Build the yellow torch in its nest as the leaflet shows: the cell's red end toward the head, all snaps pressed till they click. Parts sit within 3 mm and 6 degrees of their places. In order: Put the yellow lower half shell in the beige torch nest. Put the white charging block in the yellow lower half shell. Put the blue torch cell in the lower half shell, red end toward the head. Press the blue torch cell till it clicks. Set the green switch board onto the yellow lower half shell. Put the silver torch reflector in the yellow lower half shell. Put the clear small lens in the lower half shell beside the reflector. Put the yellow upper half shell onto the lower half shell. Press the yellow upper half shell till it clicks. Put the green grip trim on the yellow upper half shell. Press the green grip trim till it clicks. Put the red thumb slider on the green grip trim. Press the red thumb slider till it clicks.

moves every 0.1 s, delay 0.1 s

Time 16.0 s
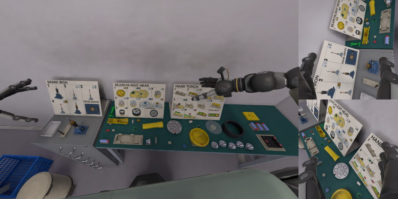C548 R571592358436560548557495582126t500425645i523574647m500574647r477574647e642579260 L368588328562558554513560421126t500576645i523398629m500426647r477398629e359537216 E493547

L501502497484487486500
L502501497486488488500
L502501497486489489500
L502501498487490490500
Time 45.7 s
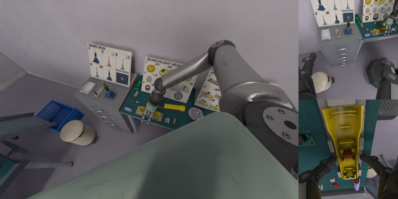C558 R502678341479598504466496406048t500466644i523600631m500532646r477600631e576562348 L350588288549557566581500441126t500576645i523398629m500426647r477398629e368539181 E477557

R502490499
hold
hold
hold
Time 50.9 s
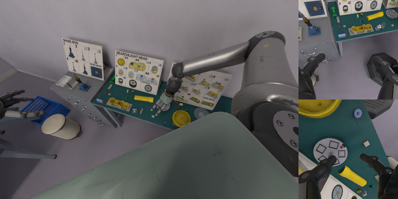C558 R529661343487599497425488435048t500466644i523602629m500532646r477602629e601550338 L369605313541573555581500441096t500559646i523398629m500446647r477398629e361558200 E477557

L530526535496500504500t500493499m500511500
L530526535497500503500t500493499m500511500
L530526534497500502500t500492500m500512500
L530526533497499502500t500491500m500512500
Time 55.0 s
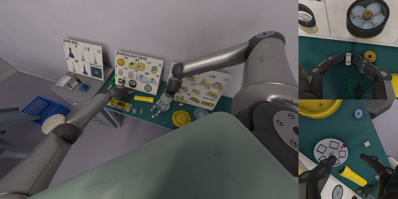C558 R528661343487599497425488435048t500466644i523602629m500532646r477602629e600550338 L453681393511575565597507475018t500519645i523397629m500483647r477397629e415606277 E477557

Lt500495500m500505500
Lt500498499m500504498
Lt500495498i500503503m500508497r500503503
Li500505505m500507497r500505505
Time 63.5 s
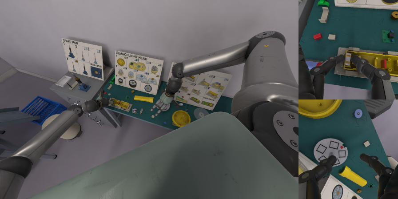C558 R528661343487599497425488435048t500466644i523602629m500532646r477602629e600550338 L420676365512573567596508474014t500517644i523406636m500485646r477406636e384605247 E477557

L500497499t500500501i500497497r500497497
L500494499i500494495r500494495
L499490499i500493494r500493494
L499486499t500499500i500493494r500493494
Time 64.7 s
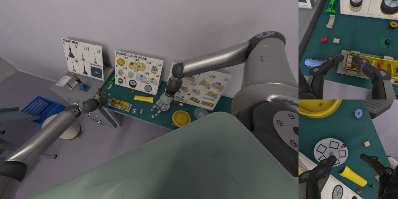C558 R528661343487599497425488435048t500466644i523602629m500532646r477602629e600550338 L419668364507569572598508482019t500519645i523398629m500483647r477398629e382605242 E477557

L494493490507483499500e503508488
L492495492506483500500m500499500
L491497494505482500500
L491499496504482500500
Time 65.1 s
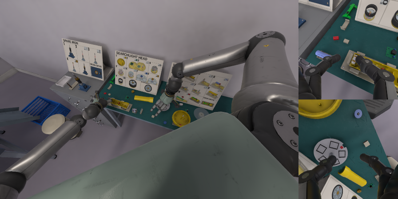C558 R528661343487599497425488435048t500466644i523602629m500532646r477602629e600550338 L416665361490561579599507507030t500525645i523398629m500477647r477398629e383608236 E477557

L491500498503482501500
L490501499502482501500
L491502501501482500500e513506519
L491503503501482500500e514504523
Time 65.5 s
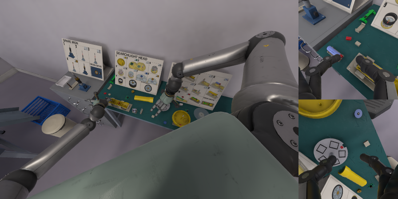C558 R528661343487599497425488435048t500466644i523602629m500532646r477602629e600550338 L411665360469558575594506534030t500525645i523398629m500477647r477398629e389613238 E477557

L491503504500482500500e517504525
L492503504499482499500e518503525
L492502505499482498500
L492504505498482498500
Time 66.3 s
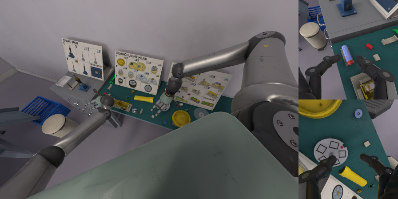C558 R528661343487599497425488435048t500466644i523602629m500532646r477602629e600550338 L403669364439563548564504576030t500525645i523398629m500477647r477398629e404615258 E477557

L491504506497484494500
L491504506496484493500
L491504507496485491500
L492503506497487491500
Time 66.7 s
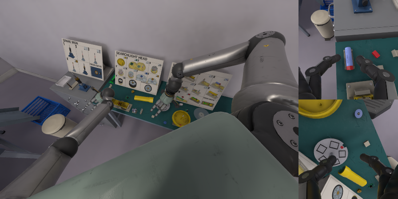C558 R528661343487599497425488435048t500466644i523602629m500532646r477602629e600550338 L399671367436571528544504590030t500525645i523398629m500477647r477398629e415615266 E477557

L495502503498493494500
hold
hold
L500498498500500500500
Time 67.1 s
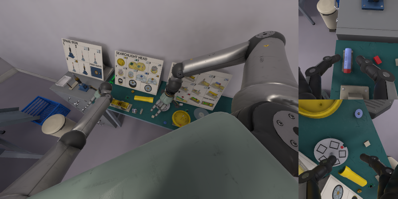C558 R528661343487599497425488435048t500466644i523602629m500532646r477602629e600550337 L397673369440578518533503594030t500525645i523398629m500477647r477398629e421614271 E477557

hold
L500499499
L500501499
L499507498
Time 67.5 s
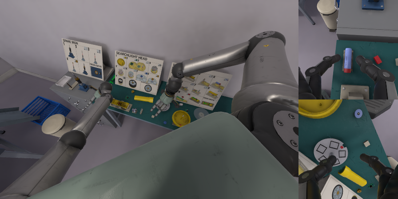C558 R528661343487599497425488435048t500466644i523602629m500532646r477602629e600550338 L397673369440578518533504594030t500525645i523398629m500477647r477398629e421614271 E477557

L499514498500499500500
L499517498
L500514498
L500511498
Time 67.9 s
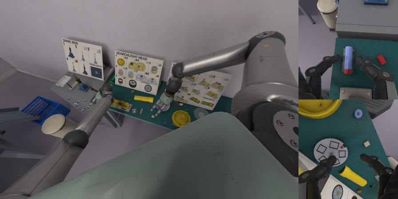C558 R528661343487599497425488435048t500466644i523602629m500532646r477602629e600550338 L397678369440578517532504595030t500525645i523398629m500477647r477398629e424614272 E477557

L499508499
L499504498
hold
hold
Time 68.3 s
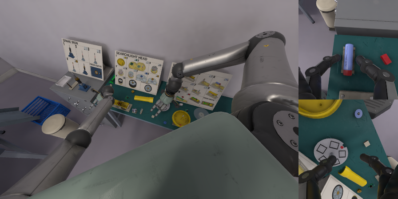C558 R528661343487599497425488435048t500466644i523602629m500532646r477602629e600550338 L397682368440578517532504595030t500525645i523398629m500477647r477398629e426615273 E477557

Lt500498500m500502500
Lt500494500m500506500
hold
Lt500495500m500506500
Lt500494500m500506500
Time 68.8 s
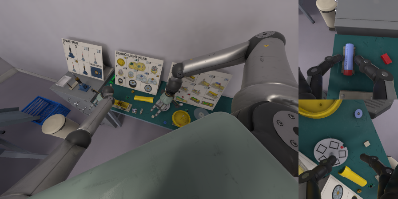C558 R528661343487599497425488435048t500466644i523602629m500532646r477602629e600550338 L397682368440578517532504595022t500521645i523398629m500481647r477398629e426615272 E477557

Lt500495500
Lt500496499i500501501m500506498r500501501
Lt500494497i500503503m500510495r500503503
Lt500492497i500506505m500514494r500506505
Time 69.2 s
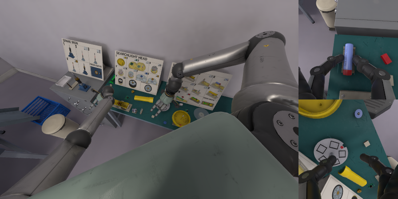C558 R528661343487599497425488435048t500466644i523602629m500532646r477602629e600550338 L397682368440578517532504595015t500517645i523398629m500485647r477398629e426615272 E477557

L500496499t500492497i500506505r500506505
L500493499t500491497i500506505r500506505
L500489499i500506505r500506505
L499487499i500507505r500507505
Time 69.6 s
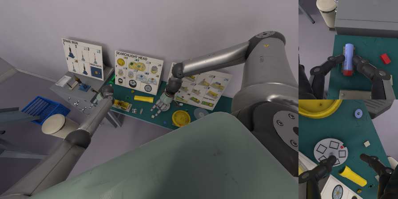C558 R528661343487599497425488435048t500466644i523602629m500532646r477602629e600550338 L397681368440578517532504595013t500517645i523404634m500486646r477404634e425615272 E477557

L499490499i500507504r500507504
Lt500492497i500507504r500507504
Li500507504r500507504
Li500507504r500507504
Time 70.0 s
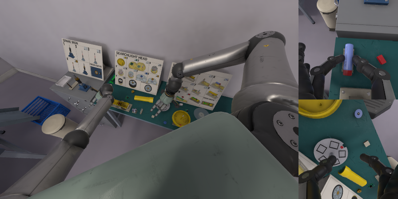C558 R528661343487599497425488435048t500466644i523602629m500532646r477602629e600550338 L397678369440578517532504595013t500517645i523412640m500486646r477412640e424614272 E477557

L501497498i500507504r500507504
L506488497
L513477496
L525471494501500501500
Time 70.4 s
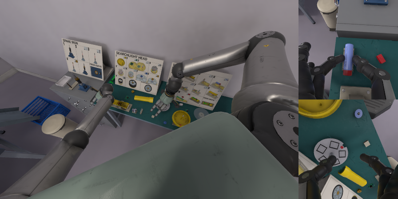C558 R528661343487599497425488435048t500466644i523602629m500532646r477602629e600550338 L398676368440578517532504595013t500517645i523420644m500486646r477420644e423614272 E477557

L536473492
L544480491500499501500
L547487491500499501500
L547499491500500501500
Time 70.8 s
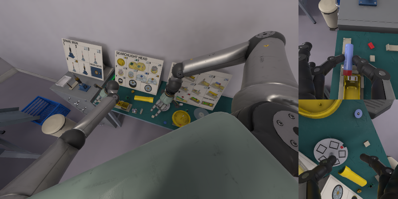C558 R528661343487599497425488435048t500466644i523602629m500532646r477602629e600550338 L413665366439577518532503595013t500517645i523421645m500486646r477421645e421612273 E477557

L544508492500500501500
L531515493
L520517495
L508512496
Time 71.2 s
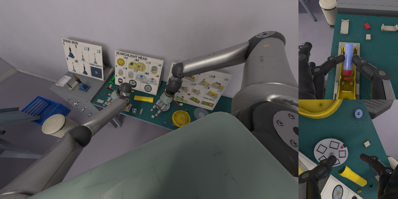C558 R528661343487599497425488435048t500466644i523602629m500532646r477602629e600550338 L430668363438576518532504595013t500517645i523421645m500486646r477421645e427612276 E477557

hold
L499499498
hold
L499499499
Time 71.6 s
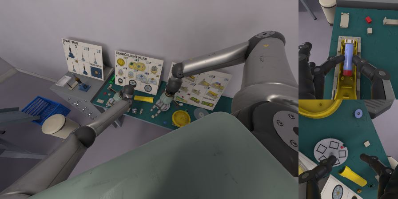C558 R528661343487599497425488435048t500466644i523602629m500532646r477602629e600550338 L433671362438576518532504595013t500517645i523421645m500486646r477421645e430613276 E477557

L498501499
L498503499499500500500
L498504499
L499505499
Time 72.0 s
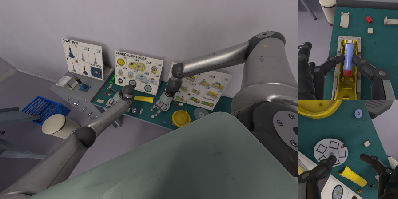C558 R528661343487599497425488435048t500466644i523602629m500532646r477602629e600550338 L432672362438576517532504595013t500517645i523421645m500486646r477421645e431613276 E477557

L500505499
L500504498
L500504498
L499504498
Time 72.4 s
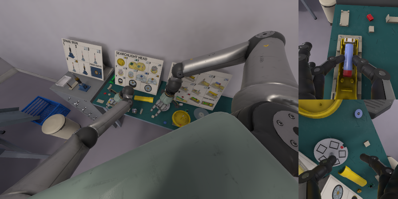C558 R528661343487599497425488435048t500466644i523602629m500532646r477602629e600550338 L432675362438576517532505595013t500517645i523421645m500486646r477421645e432614275 E477557

L499502499
L500499498
hold
L499499499
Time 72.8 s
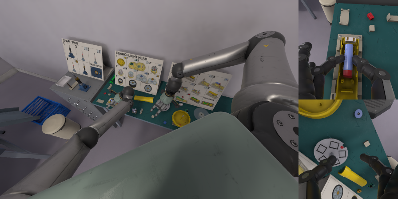C558 R528661343487599497425488435048t500466644i523602629m500532646r477602629e600550338 L432676362438576517532504595013t500516645i523421645m500486646r477421645e433614275 E477557

hold
hold
hold
Lt500493498m500510497
Lt500497499m500504499
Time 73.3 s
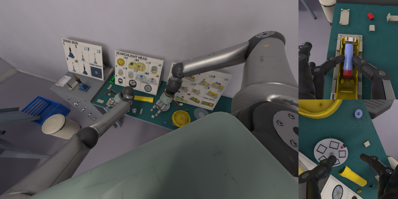C558 R528661343487599497425488435048t500466644i523602629m500532646r477602629e600550338 L432676362438576517532505595013t500516645i523421645m500486646r477421645e433614275 E477557

Lt500501500m500500499
Lm500500499
Lt500502500m500500499
Lt500502500m500499500
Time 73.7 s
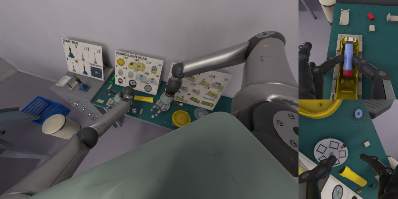C558 R528661343487599497425488435048t500466644i523602629m500532646r477602629e600550338 L432676362438576517532505595015t500517645i523421645m500484646r477421645e433614275 E477557

Lt500504500m500497500
Lt500505500m500496500
Lt500506500m500496500
Lt500506501m500496501
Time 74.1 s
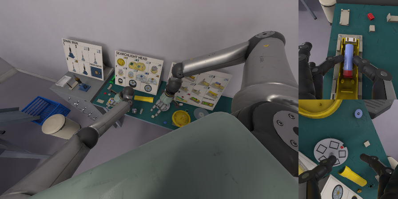C558 R528661343487599497425488435048t500466644i523602629m500532646r477602629e600550338 L432676362438576517532505595018t500518644i523421645m500483646r477421645e433614275 E477557

L500499499t500506501m500496501
L500494499t500506502m500496501
L500489499t500504502i500479486m500499501r500479486
L500489500t500497501i500476484m500504500r500477484
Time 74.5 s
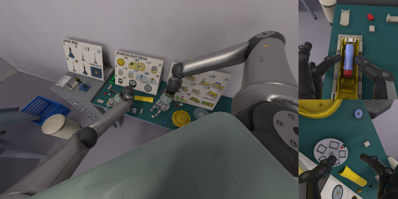C558 R528661343487599497425488435048t500466644i523602629m500532646r477602629e600550338 L432674362438576517532505595026t500523645i523420645m500479647r477420645e432614275 E477557

L501492499m500505500r500481486
L500495499t500494500m500505500
Lt500494498i500498498m500508497r500497498
Lt500483493i500503502m500525489r500502502
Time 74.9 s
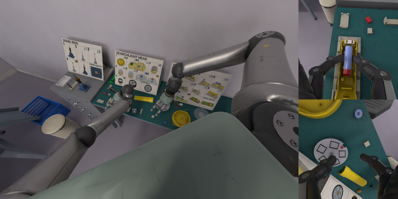C558 R528661343487599497425488435048t500466644i523602629m500532646r477602629e600550338 L432672362438576517532505595017t500519645i523398629m500484647r477398629e431613276 E477557

Lt500498500i500500499m500501500r500499500
Lt500498501i500499499m500498503
Lm500496505
Lt500498501m500501502
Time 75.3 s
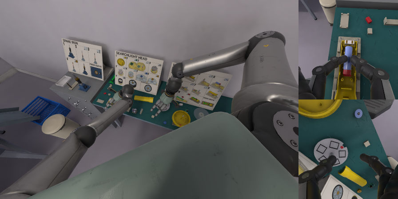C558 R528661343487599497425488435048t500466644i523602629m500532646r477602629e600550338 L432672362438576517532505595004t500513644i523398629m500491646r477397629e431613276 E477557

Lt500497501m500504501
Lt500496501m500505500
Lt500496501
Lt500495500
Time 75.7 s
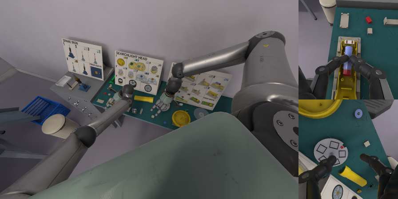C558 R528661343487599497425488435048t500466644i523602629m500532646r477602629e600550338 L432672362438576517532505595000t500510645i523398629m500494647r477397629e431613276 E477557

L500501498t500487494i500503502m500520490r500503503
L500504498t500482491i500506505m500527484r500506505
L500506499t500488494i500506505m500521489r500506505
L500507499t500494497i500506505m500513494r500506505
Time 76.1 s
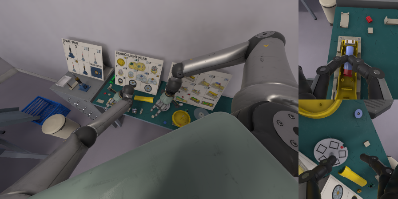C558 R528661343487599497425488435048t500466644i523602629m500532646r477602629e600550338 L432673362438576517532505595000t500507645i523401632m500495647r477401632e431613276 E477557

L500507498t500495498i500506505m500511496r500506505
L500507498i500506504m500511495r500504503
L500507499500500500500i500502501r500499499
Li500498499r500496497
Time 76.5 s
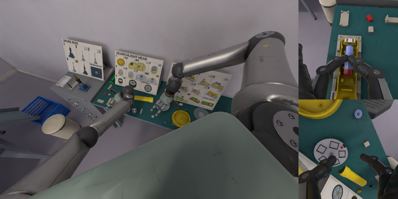C558 R528661343487599498425488435048t500466644i523602629m500532646r477602629e600550338 L432674363437576517532504595000t500508645i523409638m500494648r477407637e433614277 E477557

L499506498i500496497r500494495
Li500497498
Li500496497r500496497
hold
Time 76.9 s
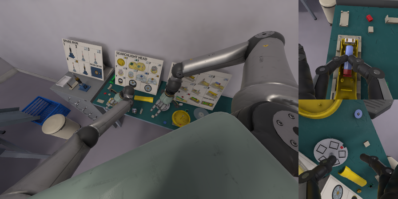C558 R528661343487599497425488435048t500466644i523602629m500532646r477602629e600550339 L432674363437576517531504595000t500508645i523407637m500494647r477405636e433614277 E477557

R500499501t500501500m500499500 L499505498
R507498510499505499500t500504500m500496500 L497497498
R516497519498510497500t500508500m500492500 L494487497
R525498521497515497500t500510500m500490500 L485480494t500498498i500498498m500507496r500498498
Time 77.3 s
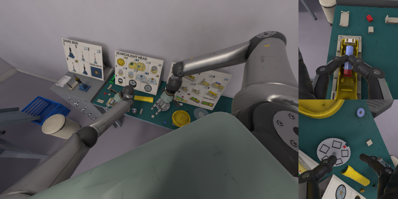C558 R531661346488599497422488439045t500468645i523602629m500530646r477602629e600550338 L432673362437576517532505595000t500508645i523402633m500495647r477402633e433613276 E477557

R531500518497517496500t500507499i500499501m500489498r500499501 L476478490t500503499i500497497m500498498r500497497
R533503513497518496500t500499500i500501500m500500501r500501500e515507489 L463480486t500507500i500496496m500492500r500496496
R533505507496518496500t500501501m500500501 L455483483t500507500i500497498m500492500r500496496
R533507503495518496500t500503500m500496500 L449486482i500495495r500494494
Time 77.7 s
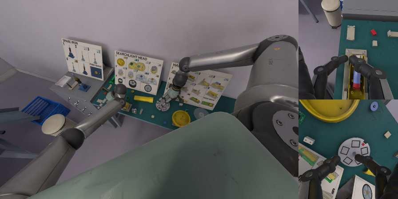C558 R544662353492599494408490461030t500474644i523603629m500522646r477603629e607551333 L419665358438576517532504595003t500512645i523402634m500491646r477402633e419611273 E477557

R532508500495518497500t500516495i500497502m500475490r500497503 L448488483i500496496r500496496
R532509497496519497500t500501500i500500499m500499500r500500499 L448492482500497500500t500501500i500497497
R532510496496519498500t500499501i500502498r500501499 L448493482500493499500m500499500
R532511494495518498500 L448494482500488498500
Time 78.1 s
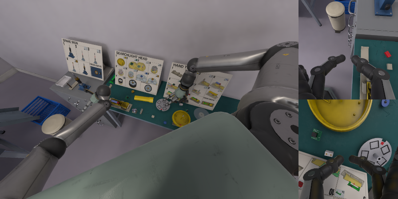C558 R559665353494599489401492489013t500481643i523598633m500512644r477601631e614553327 L397660351438576516529504596011t500516645i523398630m500487646r477402633e404611264 E477557

R531512493494518498500i500504496 L449496483501484497500
R532514491494518499500i500504496 L449497483501482497500r500496496
R533516491495518499500i500503498 L450498484501482496500
R530516492496515500500i500502498 L451499483501481496500
